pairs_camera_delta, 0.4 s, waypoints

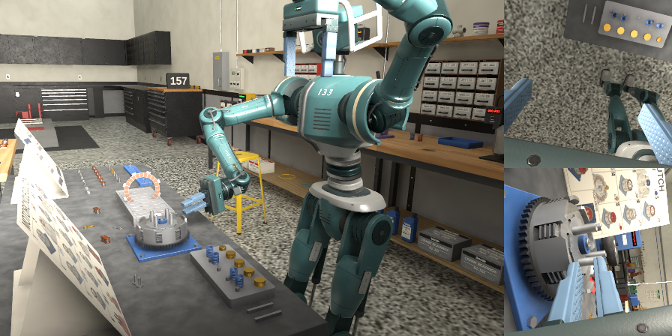R -190 114 1155, -72 33 -61, -12 -93 -35, 13. L 103 -184 745, -1 97 23, -46 -21 86, 110. Base. Camera 1355, 1 -97 -23

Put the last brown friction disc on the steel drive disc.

R: position x=-6 y=-22 z=+30 rotation rx=-3.8 ry=+4.5 rz=-6.5
